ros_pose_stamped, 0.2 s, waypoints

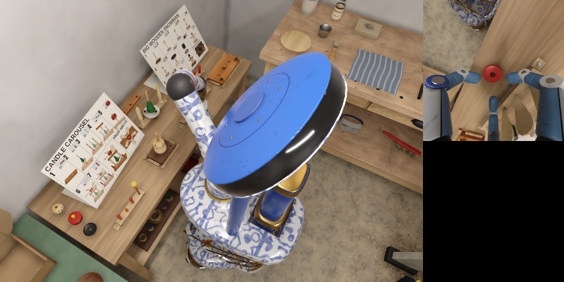R 347 -289 42, 0 0 -100, 100 -3 0, 50, tips 0 -33 135, 28 17 134, -28 17 134. Base. Camera -130 453 1281, 25 -45 -86, -87 -48 0
pose: {position: {x: 0.3473, y: -0.2892, z: 0.0423}, orientation: {x: -0.716, y: -0.698, z: -0.003, w: 0.000}}
gripper: {position: 0.0497}
thumb: {thumb_x: 0.0000, thumb_y: -0.0330, thumb_z: 0.1346}
index: {index_x: 0.0283, index_y: 0.0166, index_z: 0.1341}
middle: {middle_x: -0.0283, middle_y: 0.0165, middle_z: 0.1336}
base: {forward: 0.0000, left: 0.0000, turn_left: 0.000}

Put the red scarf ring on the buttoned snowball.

pose: {position: {x: 0.3481, y: -0.2907, z: 0.0406}, orientation: {x: -0.714, y: -0.700, z: -0.002, w: 0.000}}
gripper: {position: 0.0502}
thumb: {thumb_x: 0.0000, thumb_y: -0.0335, thumb_z: 0.1349}
index: {index_x: 0.0287, index_y: 0.0167, index_z: 0.1338}
middle: {middle_x: -0.0287, middle_y: 0.0169, middle_z: 0.1337}
base: {forward: 0.0001, left: -0.0001, turn_left: 0.000}
